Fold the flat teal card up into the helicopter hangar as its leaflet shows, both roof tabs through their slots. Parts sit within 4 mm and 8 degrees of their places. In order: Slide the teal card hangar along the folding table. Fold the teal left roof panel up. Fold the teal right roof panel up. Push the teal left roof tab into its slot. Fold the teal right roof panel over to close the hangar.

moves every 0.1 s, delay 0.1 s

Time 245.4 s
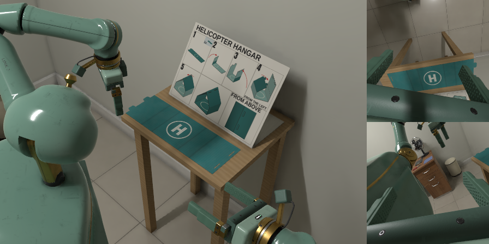C543 R511667379428506569567533567110e520714299 L448685474500600500464500593110e376620474

hold
B499503504
B497510515
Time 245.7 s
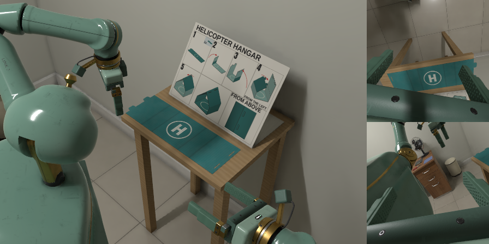C543 R511667379428506569567533567110e520714299 L448685474500600500464500593110e376620474

R498499501 L498500501 B494519530
B490528544
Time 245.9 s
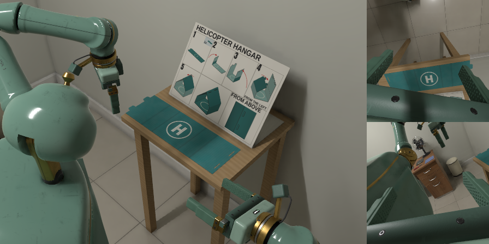C543 R508667386425506566564533570110e520714307 L440684478500600500460500591110e368620476

B487535556
L498500501 B485540563
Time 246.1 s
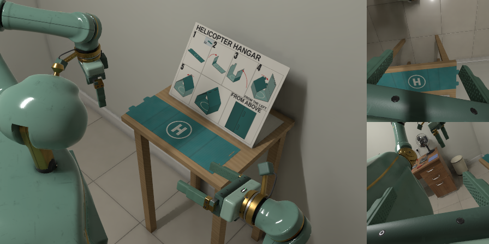C543 R503667396421506561560533573110e519714314 L429685484500600500454500589110e362620477

B484542567
B484542568
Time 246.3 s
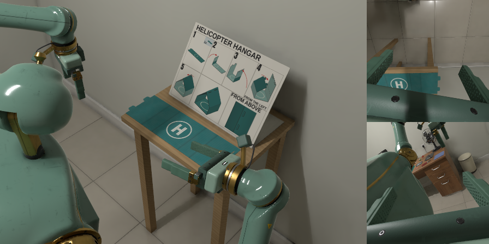C543 R492667412416506553552533579110e517714331 L411685493500600500446500584110e345620479

B485541565
B487537557
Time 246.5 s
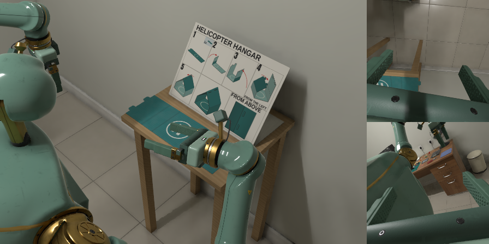C543 R477667431410506542542533585110e511714358 L386685501500600499436501577110e319620478

B490530547
B493521534
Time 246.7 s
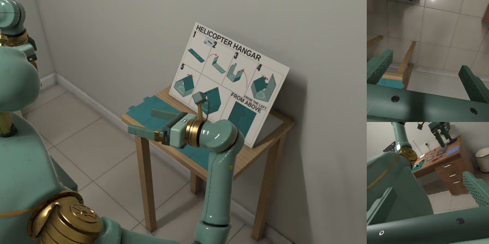C543 R469667439407506537537533587110e508714365 L374685504500600499431501573110e311620477

B496512519
hold
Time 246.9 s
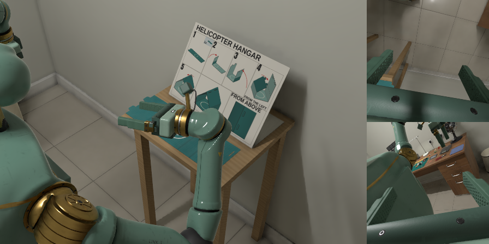C543 R463667445406506533533533589110e505714374 L365685505500600499428501570110e302620475

hold
hold
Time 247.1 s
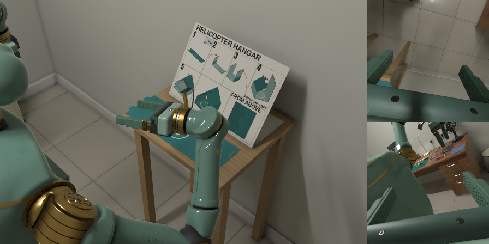C543 R463667445406506532533533589110e504714376 L365685505500600500428501569110e300620475

hold
hold
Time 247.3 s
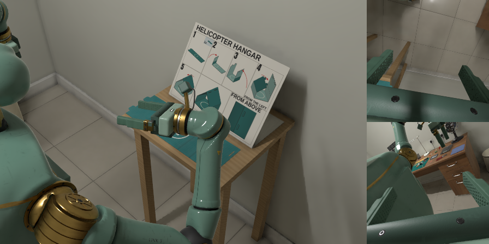C543 R463667445406506533533533589110e504714376 L365685505500600500428500569110e300620475

hold
hold
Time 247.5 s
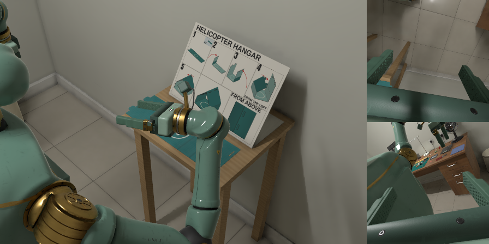C543 R463667445406506533533533589110e504714376 L365685505500600500428500569110e300620475

R509504495501497505500 L501502502502506499500
R519509491502495511496 L502504505503513498500
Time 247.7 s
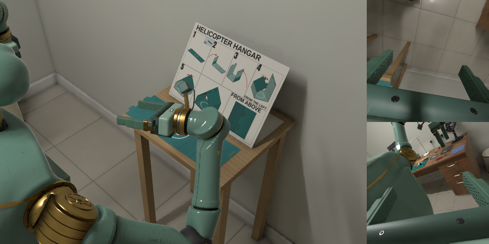C543 R464667444405504531530533589110e504715375 L365685505501600501430500572110e300621476

R530514487502492518500 L503506509505520497500
R536515483502491523493 L505508511507526497497
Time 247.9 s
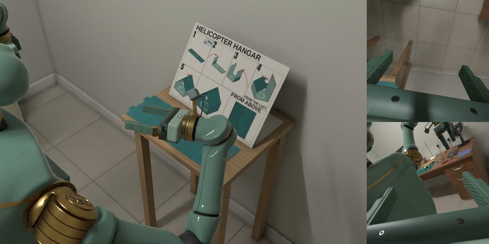C543 R468670442404495528525534591106e503717374 L366686506502600503438499578110e299623477

R534511484501493526500 L506509512508529496500
R526504487500496527495 L506510513508529496500
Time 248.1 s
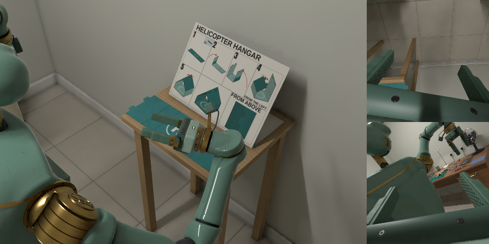C543 R478673438406473521510537592102e499722370 L368688510507599508461495592107e295632483

R516497491497500527500 L507511513507528496500e491539520
R509493496494504526496 L509512513507528496497
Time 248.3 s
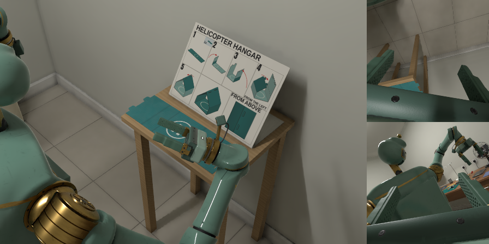C543 R482673436411459520503538592097e496725370 L369690512511599511476492597107e294636485

R506491499491506526500 L511513514508529496500
R504491501489507525495 L513514514509529497500
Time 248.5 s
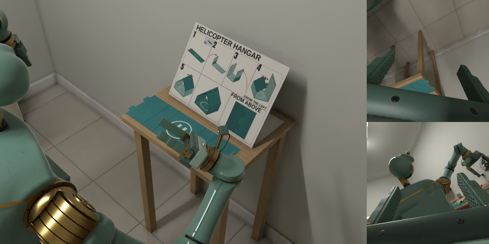C543 R483672436421444526499544590093e491730367 L371693515517598513497487599104e292645489

R504493504488508524500e466522485 L517516514509529497500
R506495507487509523496e468519484 L521519514508528497497
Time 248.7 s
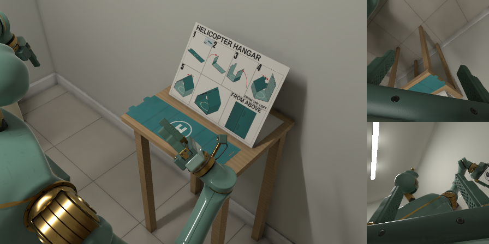C543 R484670436434434535495551586088e484735364 L375696518523596515519481596104e292651492

R508498509485509522500e472514482 L528522514509528498500
R510501511484509521496 L534523513510528499500
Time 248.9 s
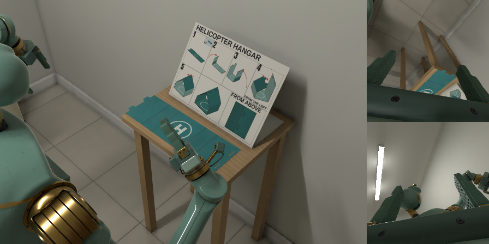C543 R486669438448428546491558581084e477740361 L380701521528595515539475589101e294657496

R512505513483509520500 L542525511510529499500
R513510516481509519495 L548527510510529500497
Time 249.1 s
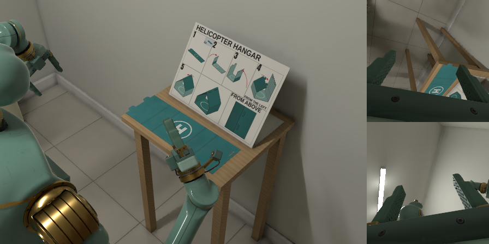C543 R488669440463427558487566574080e472742357 L388706523532594516557468576101e298664502

R515515519480508517500 L554528507510528501500
R516520521479508515496 L558527504511527502500
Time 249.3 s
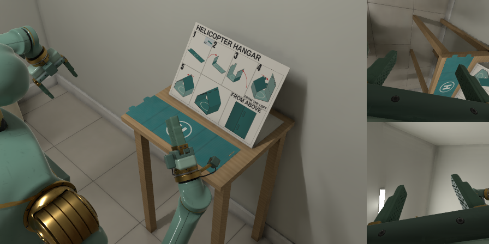C543 R492673445479434572480575563075e471741349 L402713526535592514575463555098e312680513

R517528524477509511500 L560525503511527503500
R517536524475509507495 L560524502511528504497
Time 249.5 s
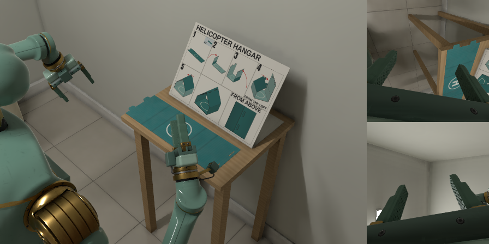C543 R496679450490446583476583551071e475738344 L415718526536592515585461535098e326691517

R514543520475510503500 L560522501511528504500
R510548516475511500496 L561521500511528504500
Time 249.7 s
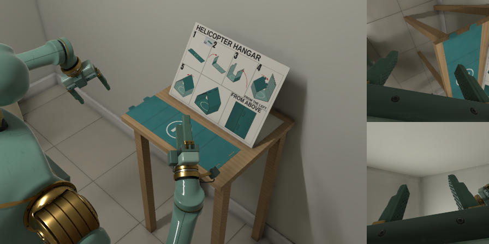C543 R499687455497461592476590537066e483731338 L428723526536592514592462512095e340698519

R507549510477511497500 L561521500511528504500
R506549504479511495496 L561521500511527504497
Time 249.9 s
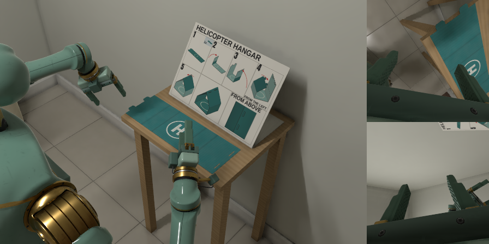C543 R501698458504477597480595523062e491722333 L442727526536592514593465489095e353702518

R504549498479511495500 L561520497511527504500
R504549494479512495495 L561518495511527504500
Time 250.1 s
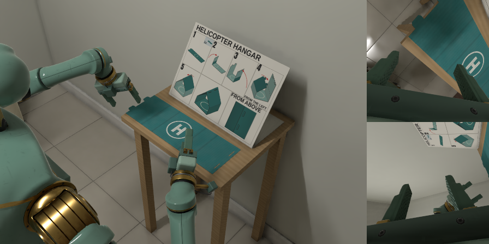C543 R501706458510488599483598514058e495717332 L452730526536592514591469473092e360704517

R504553491479514494500 L560517491512527504500
R502557489478514494496 L559515488512527505500
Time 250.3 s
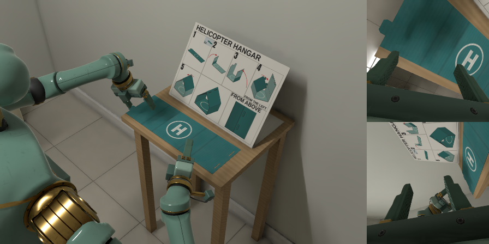C543 R502720456522506597489599497053e501709331 L468735524535593515582478447092e379705512

R500559487477515494500 L557513485513527505500
R499557486478515494495 L554511484513525505496
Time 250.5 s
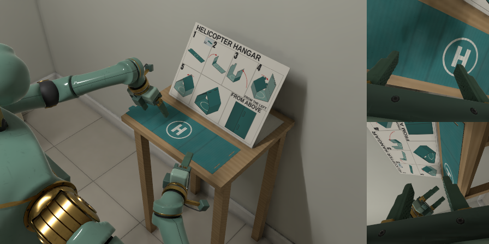C543 R502733454533521592492598481049e501710333 L481738521534593517570487430092e391703507

R499546487482512495500 L542508487510520504500
R499533490487509496500 L528505490507514503500
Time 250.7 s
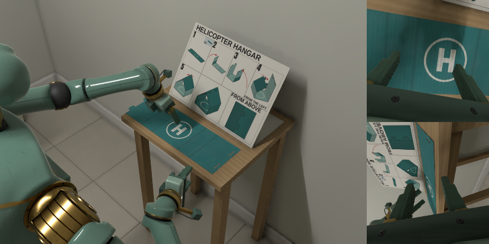C543 R502743451542532585493595468044e499714335 L491739518533593519558496418088e401700501

R499516495493505498500 L513503495504507501500
R499505499
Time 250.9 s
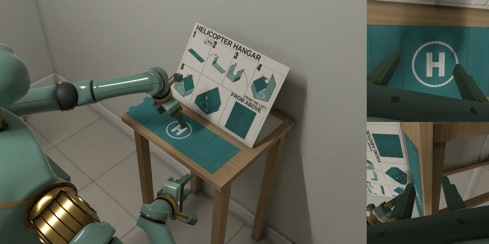C543 R502747450546535582493593463044e498716336 L494740516532592520553500415088e403699499

hold
hold
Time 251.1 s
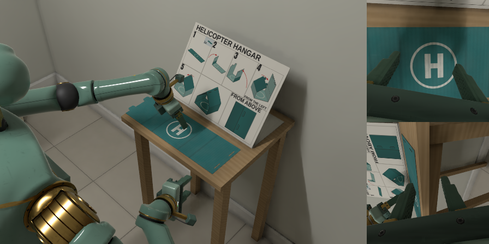C543 R502748450546536581493593463044e498717336 L494740517533592521552500415088e404699499

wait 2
R499498500
L499500500
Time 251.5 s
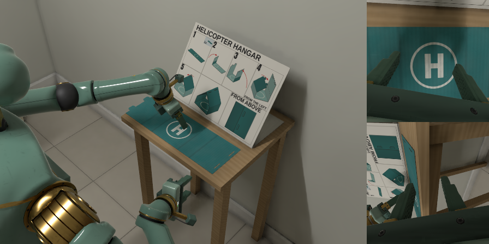C543 R502748450546536581493593463044e497717336 L494740517533592521553500415088e404699499

hold
R500499500
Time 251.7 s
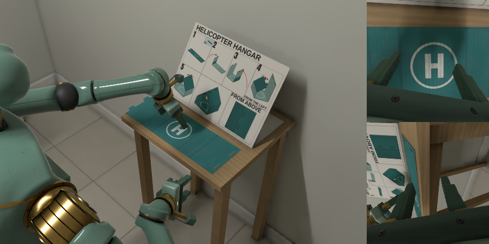C543 R502748450546536581493593463044e498717336 L494740517533592520553500415088e404699499

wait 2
L505509496500502500500
L509517493
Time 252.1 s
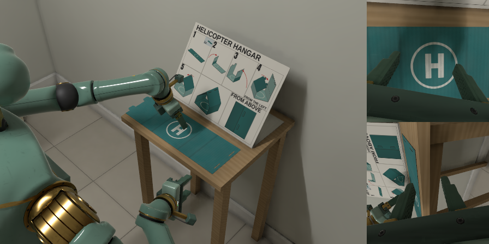C543 R502747450546536581493593463044e498717336 L494740517533592520553500415088e405700498

L507517495500502500500
L503511498
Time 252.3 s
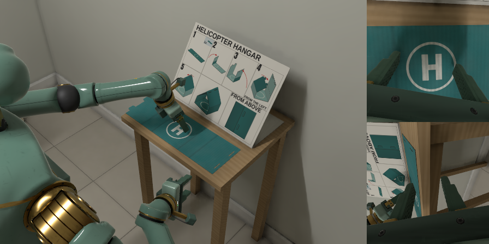C543 R502747450546536581493593463044e498717336 L496744515533592520551500414088e406700497

L500506500
L499503499
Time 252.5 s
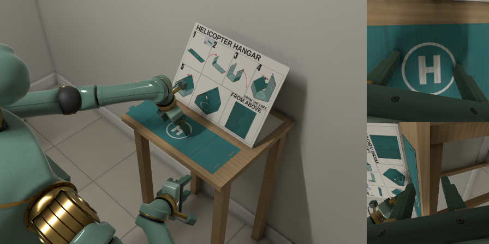C543 R502747450546536581493593463044e498717336 L497747515533592519550500414088e406701496

L496503496
L492502492
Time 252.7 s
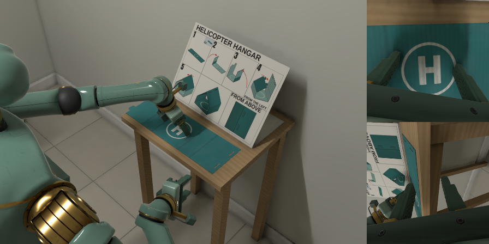C543 R502747450546536581493593463044e498717336 L497747515534592520550500413088e406701496

L487502487
L483502484
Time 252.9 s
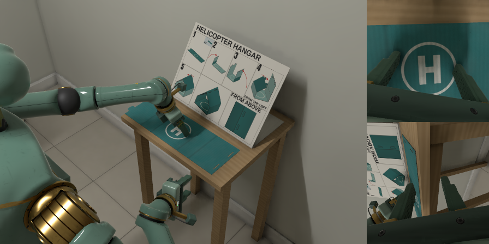C543 R502747450546536581493593463044e498717336 L495747513534592520550501413088e403703497

L482502482
L482502482
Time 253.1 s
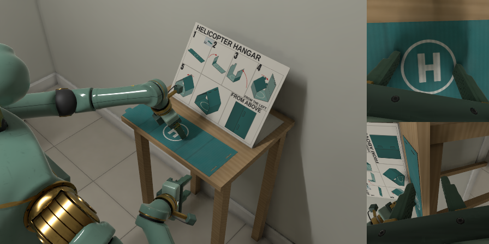C543 R502747450546536581493593463044e498717336 L491747509534592520550500413088e399706499

L485502485
L489502489500499501500
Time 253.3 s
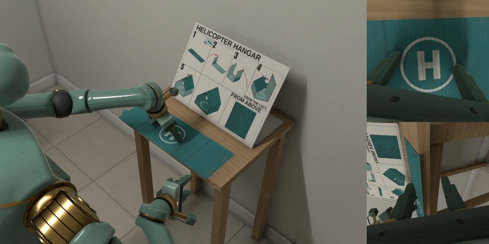C543 R502747450546536581493593463044e498717336 L488747506534592520550500413088e397708500

L494502494
hold
